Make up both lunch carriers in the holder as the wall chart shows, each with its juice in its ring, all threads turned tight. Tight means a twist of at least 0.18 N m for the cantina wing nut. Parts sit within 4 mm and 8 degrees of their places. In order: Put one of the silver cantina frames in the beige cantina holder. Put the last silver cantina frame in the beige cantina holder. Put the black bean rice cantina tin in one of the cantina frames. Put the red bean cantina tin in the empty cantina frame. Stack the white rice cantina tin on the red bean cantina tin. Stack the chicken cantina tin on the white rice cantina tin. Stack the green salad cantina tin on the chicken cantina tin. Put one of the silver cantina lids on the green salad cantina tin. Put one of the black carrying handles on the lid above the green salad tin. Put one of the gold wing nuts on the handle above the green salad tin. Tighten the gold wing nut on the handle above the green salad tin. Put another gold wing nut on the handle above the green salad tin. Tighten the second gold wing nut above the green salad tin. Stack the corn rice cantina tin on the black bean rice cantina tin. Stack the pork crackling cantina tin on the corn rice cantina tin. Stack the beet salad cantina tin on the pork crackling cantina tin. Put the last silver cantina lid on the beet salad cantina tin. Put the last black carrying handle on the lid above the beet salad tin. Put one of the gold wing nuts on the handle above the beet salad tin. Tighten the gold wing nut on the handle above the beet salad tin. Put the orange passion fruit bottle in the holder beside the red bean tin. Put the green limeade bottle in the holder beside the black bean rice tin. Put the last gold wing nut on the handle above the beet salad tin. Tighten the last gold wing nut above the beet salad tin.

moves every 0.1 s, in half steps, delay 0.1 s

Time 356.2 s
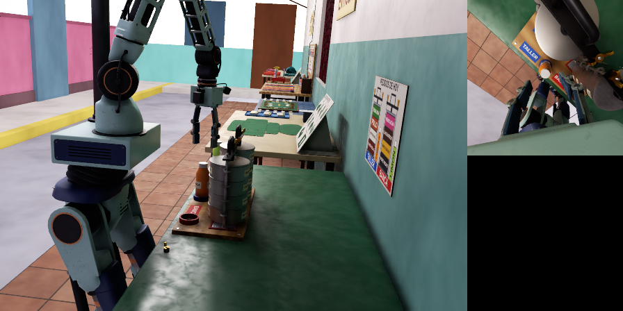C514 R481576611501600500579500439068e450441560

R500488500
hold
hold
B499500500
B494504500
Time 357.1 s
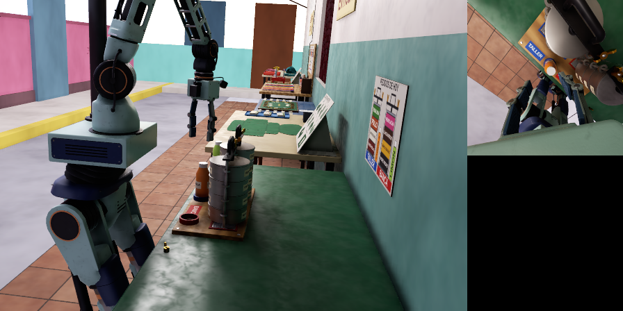C514 R474574618500600500579500439068e440440569

B461531500
B464529500
B469524501
B477518501
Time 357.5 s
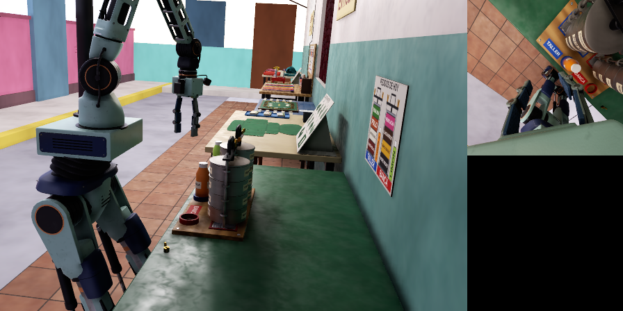C514 R459574633500600500579500439068e426440583

B486511500
hold
hold
hold
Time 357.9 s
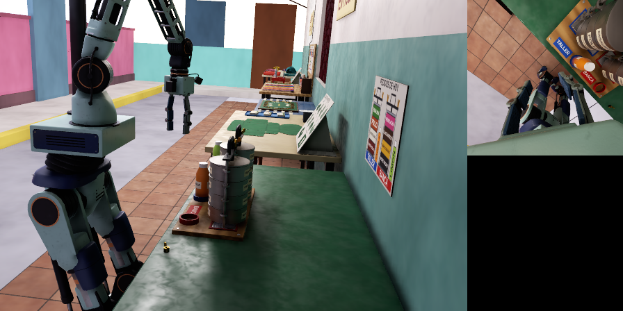C514 R455574637500600500579500439068e423440586

hold
hold
hold
R509506521
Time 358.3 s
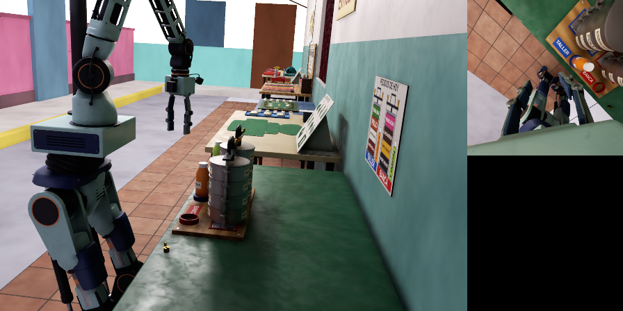C514 R455574637500600500579500439068e423440586

R522512546500500500512
R534518572
R539522585
R542524592
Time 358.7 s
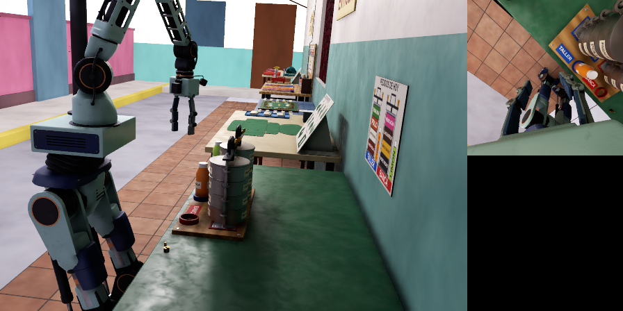C514 R461577649500600500579500439079e436447594

R543524595
R543524595
R543524595
R543524595
